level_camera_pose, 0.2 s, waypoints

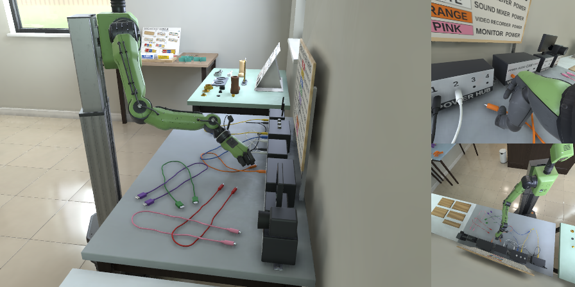R 132 636 1226, 44 89 15, 50 -10 -86, 10, tips 17 29 106, 18 65 107, 6 43 74, -10 40 66. Base. Camera 663, 0 41 91, 100 0 0
R533659556544589515550490414010t500500500i500500500m500500500r500500500 B500500500

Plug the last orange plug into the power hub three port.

R535661558544589515551490414008i500500501r500500499
